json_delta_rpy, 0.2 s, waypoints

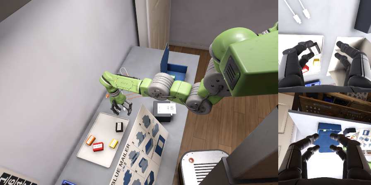R 563 -134 257, 8 74 -67, -99 11 0, 28, tips 18 -22 146, 18 22 146, -18 22 146, -18 -22 146. L 269 611 115, -20 -18 -96, -27 -94 23, 59, tips 18 38 146, 18 -38 147, -18 -37 146, -18 37 146. Base. Camera -308 451 1036, 61 5 -79, -3 -100 -9

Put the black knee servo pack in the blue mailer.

{"right": {"position": {"x": -0.4, "y": 0.4, "z": 0.3}, "rotation": {"roll": -0.1, "pitch": 0.2, "yaw": 0.0}, "thumb": {"thumb_x": 0.3, "thumb_y": -0.7, "thumb_z": -0.4}, "index": {"index_x": 0.0, "index_y": 1.5, "index_z": -0.1}, "middle": {"middle_x": 0.0, "middle_y": -0.1, "middle_z": 0.1}, "ring": {"ring_x": 0.0, "ring_y": -0.1, "ring_z": 0.1}}, "left": {"position": {"x": -54.9, "y": 41.9, "z": -0.6}, "rotation": {"roll": 2.3, "pitch": 2.4, "yaw": 15.3}, "thumb": {"thumb_x": 0.0, "thumb_y": 0.1, "thumb_z": 0.0}, "middle": {"middle_x": 0.0, "middle_y": -0.3, "middle_z": 0.0}, "ring": {"ring_x": 0.0, "ring_y": 0.5, "ring_z": 0.0}}, "base": {"forward": -0.2, "left": 0.6, "turn_left": -0.1}}
